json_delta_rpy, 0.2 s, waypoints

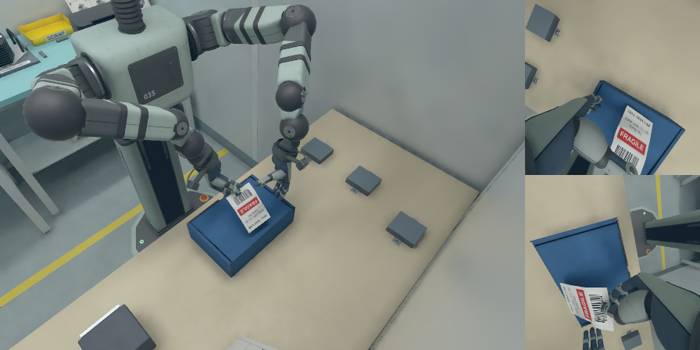R 448 -9 974, 73 45 -51, -57 -1 -82, 0, tips 13 36 103, 17 44 104, 2 44 104, -10 40 101. L 508 41 982, -10 -82 -57, -7 -56 82, 81, tips 13 31 89, 18 -110 89, 4 -110 91, -11 -111 88. Base. Camera 890 -357 1710, -46 46 -76, 69 72 2

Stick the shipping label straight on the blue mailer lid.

{"right": {"position": {"x": 0.4, "y": -0.9, "z": 0.1}, "rotation": {"roll": 0.0, "pitch": 0.0, "yaw": 0.1}, "grip": 0.01, "thumb": {"thumb_x": 1.8, "thumb_y": 17.5, "thumb_z": -8.4}, "index": {"index_x": -0.3, "index_y": -13.2, "index_z": -6.6}, "middle": {"middle_x": 1.0, "middle_y": -6.0, "middle_z": -3.4}, "ring": {"ring_x": 0.0, "ring_y": 0.5, "ring_z": 0.3}}, "left": {"position": {"x": 0.2, "y": -0.4, "z": 0.0}, "rotation": {"roll": 0.1, "pitch": 0.0, "yaw": 0.0}, "thumb": {"thumb_x": 0.0, "thumb_y": 0.2, "thumb_z": -0.2}, "index": {"index_x": 0.1, "index_y": 0.0, "index_z": -0.1}, "middle": {"middle_x": 0.0, "middle_y": -0.4, "middle_z": 0.0}, "ring": {"ring_x": -0.5, "ring_y": 0.1, "ring_z": 0.1}}}
